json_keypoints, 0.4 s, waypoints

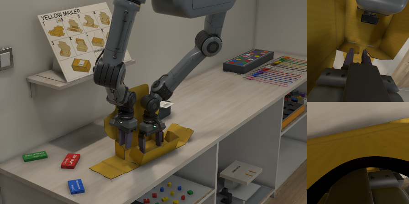R 255 -31 15, 0 0 -100, 1 -100 0, 93. L 260 116 80, 6 0 -100, -100 -1 -6, 27. Base. Camera -1129 1363 969, 65 -67 -35, -72 -70 -1
{"right": {"points": [254.4, -31.1, 134.8, 254.2, 25.6, 14.8, 254.9, -87.8, 14.8]}, "left": {"points": [252.8, 115.2, 199.6, 236.4, 115.3, 78.3, 283.7, 115.7, 81.2]}, "base": [0.0, 0.0, 0.000]}

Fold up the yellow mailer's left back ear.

{"right": {"points": [252.0, -33.0, 126.9, 252.0, 23.9, 6.9, 251.7, -89.7, 6.9]}, "left": {"points": [293.4, 116.7, 205.5, 234.4, 116.6, 94.1, 310.6, 117.6, 80.6]}, "base": [-0.5, -0.1, 0.000]}
